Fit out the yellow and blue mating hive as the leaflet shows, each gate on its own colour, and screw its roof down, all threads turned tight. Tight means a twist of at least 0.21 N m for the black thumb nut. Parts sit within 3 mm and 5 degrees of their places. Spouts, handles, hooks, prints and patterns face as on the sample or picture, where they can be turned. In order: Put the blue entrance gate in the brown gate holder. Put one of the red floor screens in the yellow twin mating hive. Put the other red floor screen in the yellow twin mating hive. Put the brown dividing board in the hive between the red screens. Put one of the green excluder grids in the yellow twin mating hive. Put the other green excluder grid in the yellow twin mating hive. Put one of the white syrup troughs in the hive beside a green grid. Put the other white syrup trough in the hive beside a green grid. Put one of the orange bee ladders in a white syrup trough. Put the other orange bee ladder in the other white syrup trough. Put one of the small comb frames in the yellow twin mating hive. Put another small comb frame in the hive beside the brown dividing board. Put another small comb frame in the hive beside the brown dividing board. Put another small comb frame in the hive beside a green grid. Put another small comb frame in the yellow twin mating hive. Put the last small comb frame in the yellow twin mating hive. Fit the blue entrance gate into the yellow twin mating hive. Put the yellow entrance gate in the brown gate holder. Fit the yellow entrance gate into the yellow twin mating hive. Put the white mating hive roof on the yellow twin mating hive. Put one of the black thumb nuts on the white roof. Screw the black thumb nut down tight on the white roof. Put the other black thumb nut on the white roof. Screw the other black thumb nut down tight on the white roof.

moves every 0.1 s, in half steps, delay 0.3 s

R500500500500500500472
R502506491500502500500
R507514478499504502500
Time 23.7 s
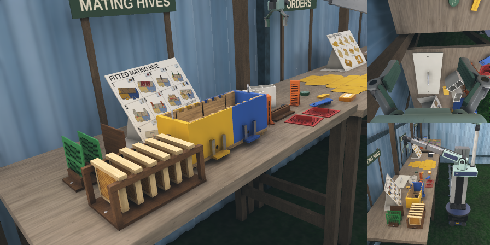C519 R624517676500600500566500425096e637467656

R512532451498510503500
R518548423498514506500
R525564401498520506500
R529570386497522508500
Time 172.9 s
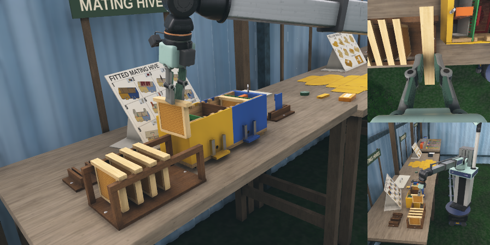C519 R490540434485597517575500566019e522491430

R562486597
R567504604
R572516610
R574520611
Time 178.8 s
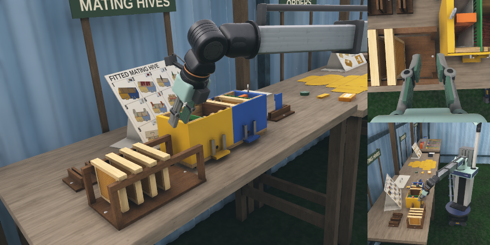C519 R489558432464584541575500566028e533512417

R477508465
hold
hold
hold
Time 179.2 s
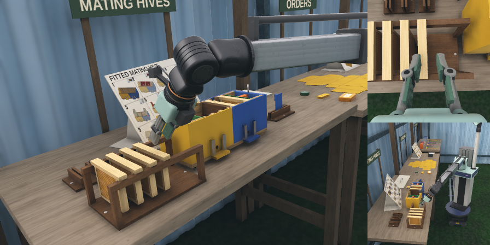C519 R479562416459578547575500566028e525518399

R496508505
R493518510
R485530516
R483536520
R485532516
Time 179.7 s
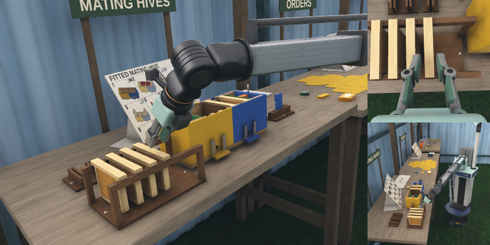C519 R477562414458577548575500566028e524520397

R489524512
hold
R498506503
R499502502
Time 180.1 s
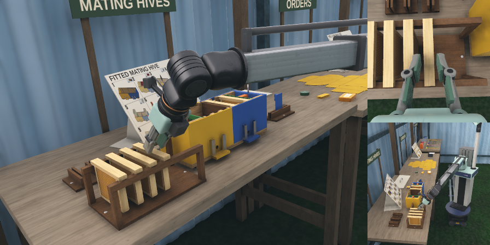C519 R475567417458577548575500566028e522524400

R499500502500500500472
hold
hold
hold
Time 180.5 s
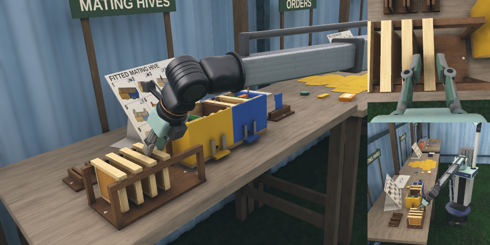C519 R474569417458577547575500566028e521525400

hold
hold
hold
hold
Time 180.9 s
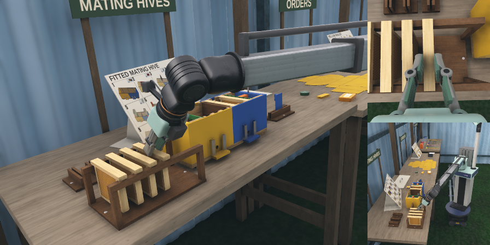C519 R474569417458577547575500566019e521525400

R503486502
R508468506
R523442520
R539422532
R553406545
R560394553
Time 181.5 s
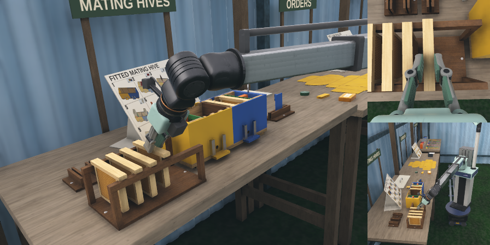C519 R475565418458577547575500566019e522521401

R564390558
R562388560
R560390566
R556396572
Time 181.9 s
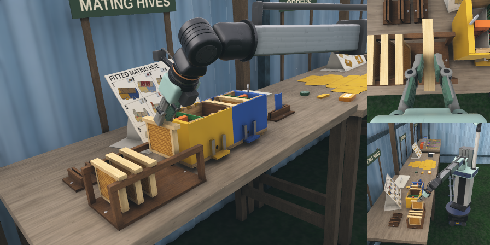C519 R483550425458577547575500566019e529511407

R553418583
R554446591
R558478602
R564504611
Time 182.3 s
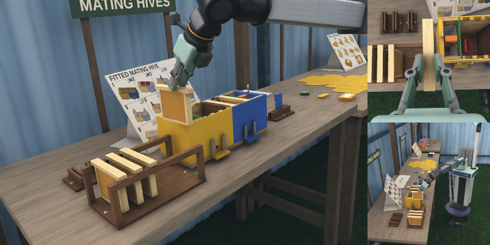C519 R493532436458577547575500566019e539494417

R566520618
R568524619
R568526619
R565524612
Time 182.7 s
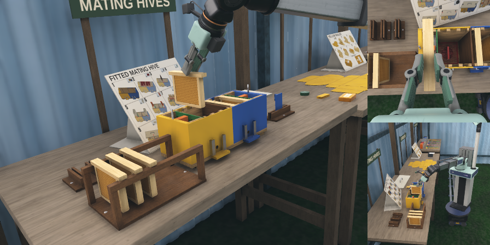C519 R504529456458577547575500566019e551490436

R553520593
R538514566
R521508536
hold
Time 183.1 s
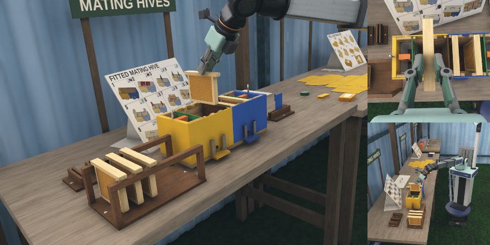C519 R514533473458577547575500566019e560493450

hold
hold
hold
R500516500
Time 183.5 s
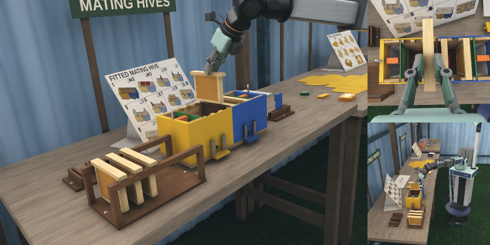C519 R517534480458577547575500566019e565495458

R500534500
R500556500
R500568500
R500574500
R500576500
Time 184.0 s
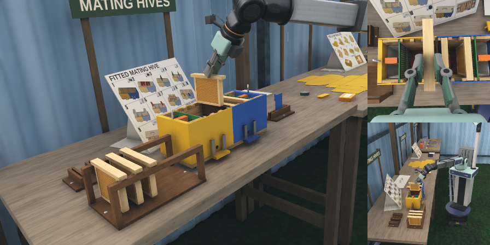C519 R517537480458577548575500566019e565497458

R500576500
R501574498
R501560498
R501544498
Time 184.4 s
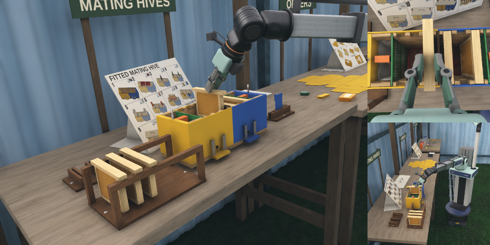C519 R517550480458577548575500566019e565507458

R500530500
R500522500
R500516500
hold
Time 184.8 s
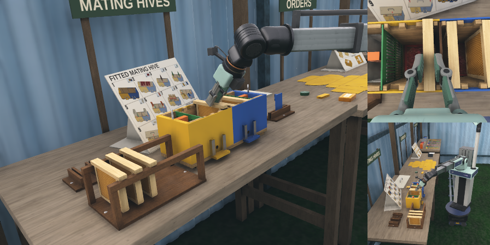C519 R517559480458577548575500566019e566517458

hold
hold
hold
R500500500500500500510
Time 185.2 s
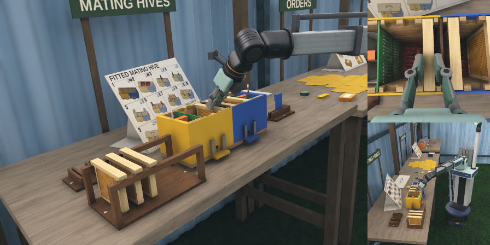C519 R517562480458577547575500566019e566519458

R500500500500500500504
hold
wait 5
R502492501
R502476501
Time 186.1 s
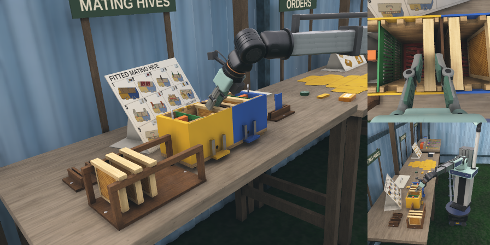C519 R517562479458577547575500566023e566519457

R496460495502500501500
R489446482503500502500
R474454458505498504505
R453476429507496508500
R440494407510496510500
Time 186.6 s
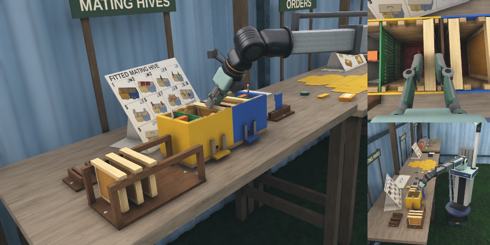C519 R517560479458577547575500566023e566517457

R432504391513496512500
R427510384513496512500
R427510382513494512500
R427510382513494512500
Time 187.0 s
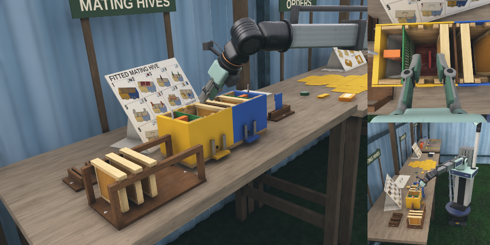C519 R511554470454574549574501567028e561514448

R427510382513494512500
R425512383513496512500
R427514382512496514500
R427518384512496514500
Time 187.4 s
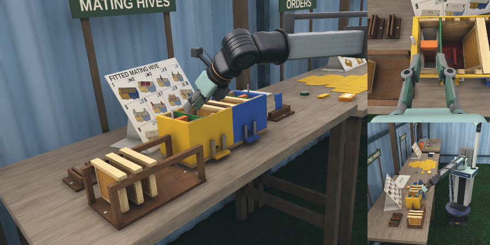C519 R499555451448567554572501569028e552519428

R428522383513494512500
R429522386513496512500
R430520387513496512500
R438518400510496510500
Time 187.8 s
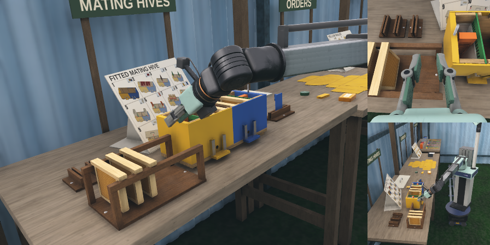C519 R485558429441557557570501571028e540527404

R452516424510496507500
R469510451
hold
hold
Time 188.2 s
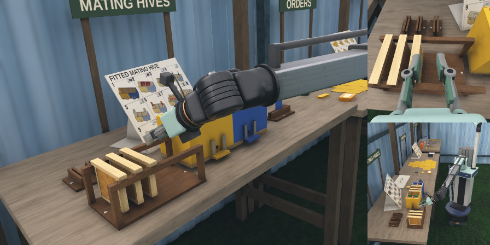C519 R475561412437550560569500573028e533533389

hold
hold
R492514507
R486526515
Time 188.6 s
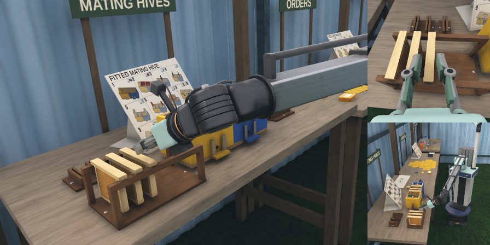C519 R471563406436547560568500573028e530535383

R481536518
R483536520
R492528517499502502500
R502516514499504502500
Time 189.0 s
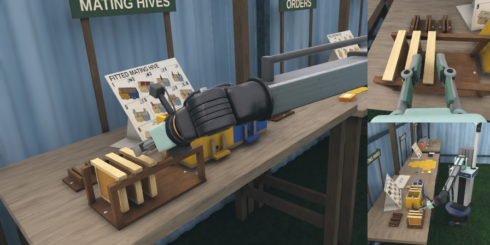C519 R469566408436547560568500573028e528538385

R506506509
hold
hold
R502500501500500500472
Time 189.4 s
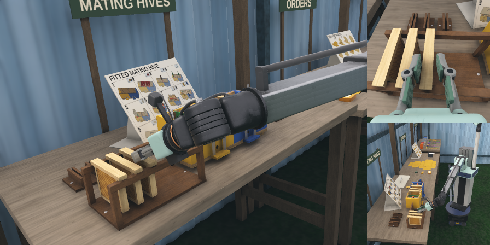C519 R469569410436547561569500572028e527541387

hold
hold
hold
hold
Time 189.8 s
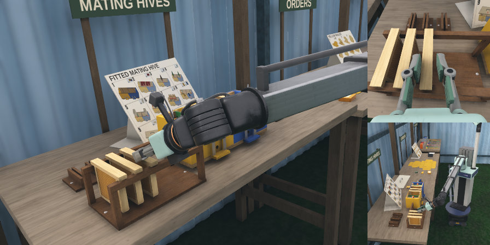C519 R469569410436547561569501572019e528541387

hold
R503486502
R508468509500502500500
R526444522
R545428539500504500500
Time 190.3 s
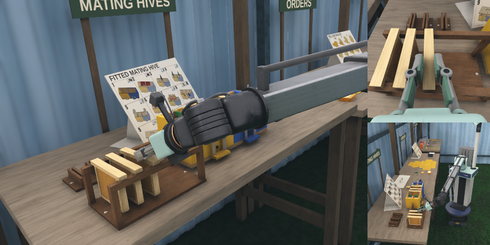C519 R469569410436547561569501572019e528541387

R562414554500506500500
R573404563500506500500
R576400568500506500500
R578400569500506500500
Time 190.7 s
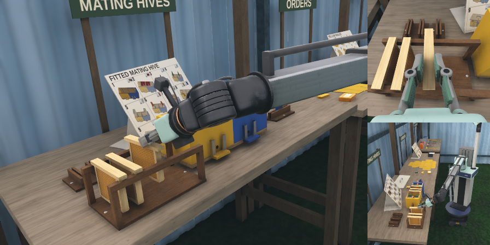C519 R475559416437547562571501571019e533531391

R573398573502506501500
R569400575502506501500
R561412582
R554428588
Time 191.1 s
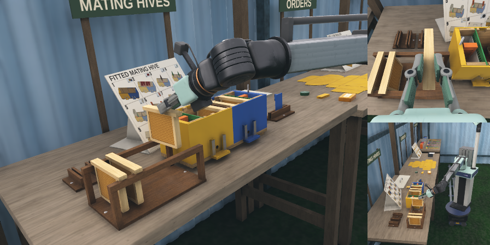C519 R486544426439547564573501569019e542520399

R548464602
R543494613
R541522619
R537532621
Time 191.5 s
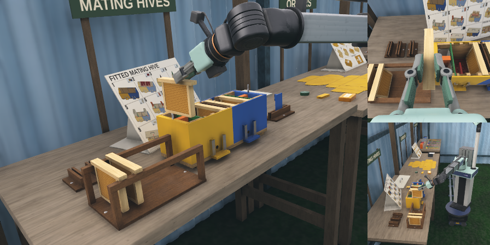C519 R496530439440547565574501567019e552507411

R531530599
R523522573
R513512540
R505506519
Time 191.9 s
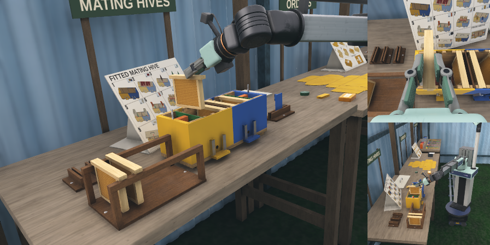C519 R503532459440547565574501567019e560508428

hold
hold
hold
R501508498502500501500
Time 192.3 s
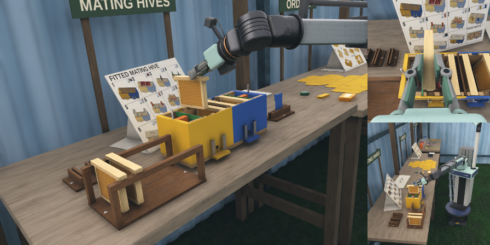C519 R505535466440547565574501567019e563511437

R501520498505502504500
R501536498506502505500
R500548497
R500560497
R501564498
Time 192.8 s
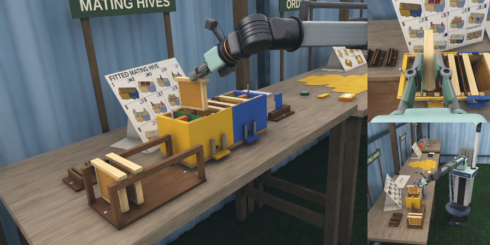C519 R505536466440545566574501567019e563512437

R500570500
R500570500
R500568500
R500564500
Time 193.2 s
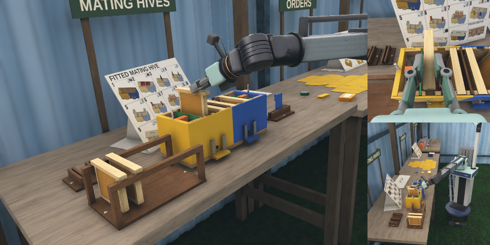C519 R505548466440543567575500567019e563524436

R500550500
R500538500
R500526500
R500520500
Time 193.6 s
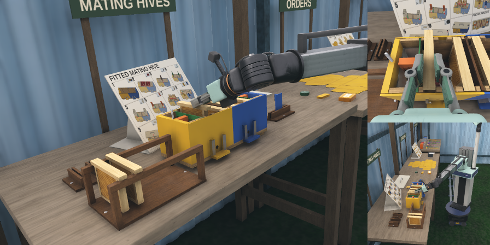C519 R505558466440543567575500567019e563533436

R500514500
hold
hold
hold
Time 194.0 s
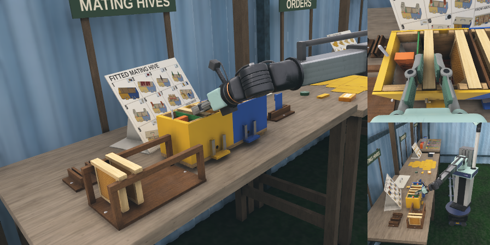C519 R505562466440543567575500567019e563536436

R500500500500500500510
R501500498500500500505
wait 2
R497498498
R497484498
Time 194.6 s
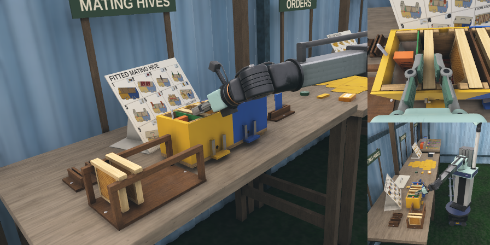C519 R505563466440543567575500567019e563537436

R496468495
R490452483500498500500
R481450465500494500505
R462470438500492500500
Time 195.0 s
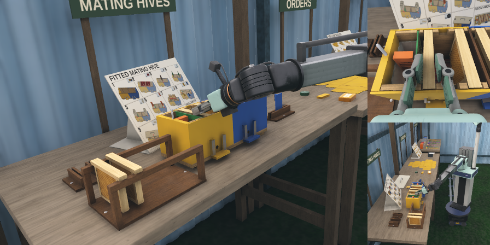C519 R505562466440544567575500566023e563537436

R447490415498488499500
R434506395498486499500
R428512383498486499500
R428516380498484499500
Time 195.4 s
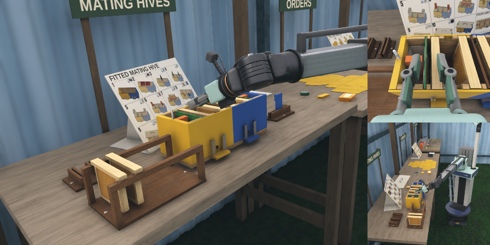C519 R503555461439544566573500568029e561530432

R426516379498484499500
R427518377498484499500
R427516377500484500500
R427518377500484500500
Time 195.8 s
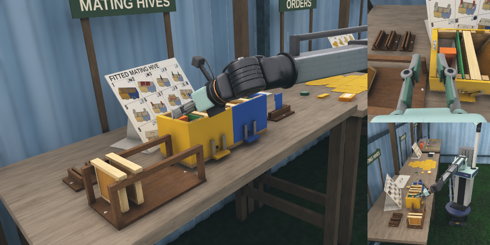C519 R492556443434545561568500574029e552531418

R428518380500484500500
R428518383500484500500
R433516386500486500500
R445514408500488503500
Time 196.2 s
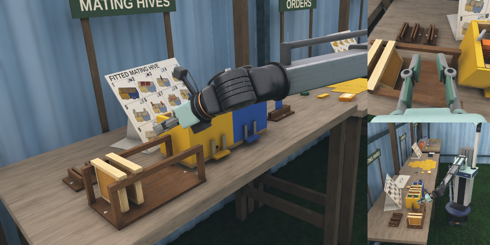C519 R480560422429545554561500579029e543533402

R458510433499490502500
R478506463
R490502483
hold
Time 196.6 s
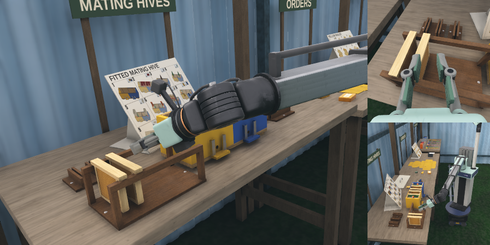C519 R467563402425545548554500584029e532536386

hold
hold
R492512507
R484522511502500501500
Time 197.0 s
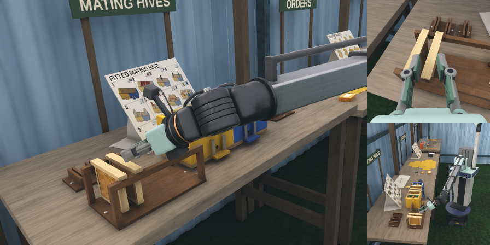C519 R465563399424545546552500586029e531537384

R479534514
R479534514
R489528512500502500500
R497516510500504500500
R503508510500506500500
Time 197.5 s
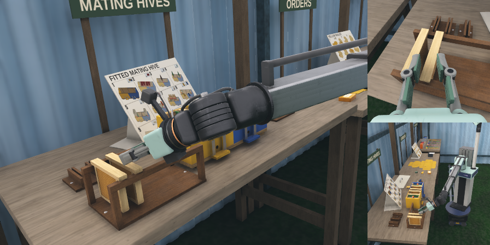C519 R463567401423544546552500586029e528541386

R507504510500508500500
R509504512500508500500
R510504510500508500500
R510502510500508500500
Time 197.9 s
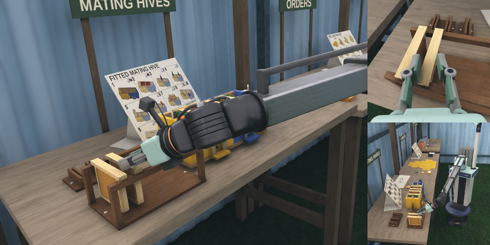C519 R462569402424544548553500585029e528543386

R508500509501508498500
R508500509500506500500
R507500508500506500500
R505500506
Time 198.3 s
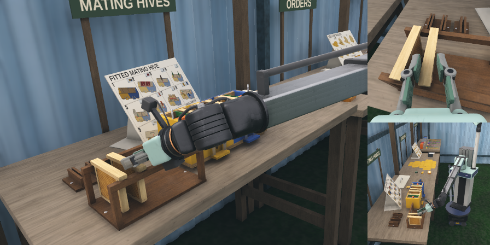C519 R464570404426544551557500582029e528543386

hold
R502500501
R500500500500500500471
hold
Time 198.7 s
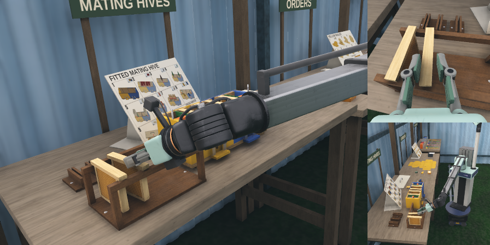C519 R465570405428544554560500580029e528543386

hold
hold
hold
hold
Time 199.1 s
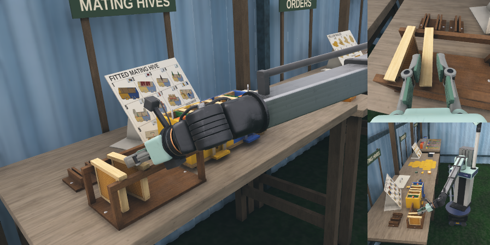C519 R465570405428544554560500580023e528543386

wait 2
R505486504
R511470508500502500500
R529448525500506500500
R547434541498510499500
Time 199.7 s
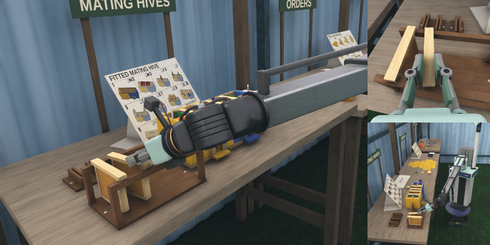C519 R465570405428544554560500580019e528543386

R565422557498512499500
R578414566500514500500
R584408571500516500500
R586408572502516501500
